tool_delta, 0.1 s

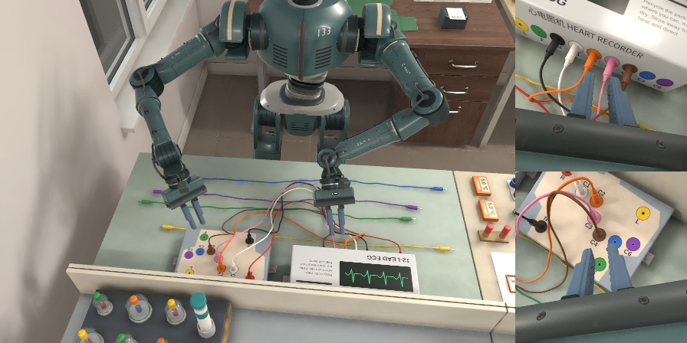R -209 1015 736, 31 82 -48, -80 -5 -60, 18. L 184 1069 735, 7 64 -77, -100 1 -8, 18. Base. Camera 1145, -3 74 67, 100 4 0

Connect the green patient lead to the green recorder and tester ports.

R473507454499476484500 L495459483520500484500 B500500500
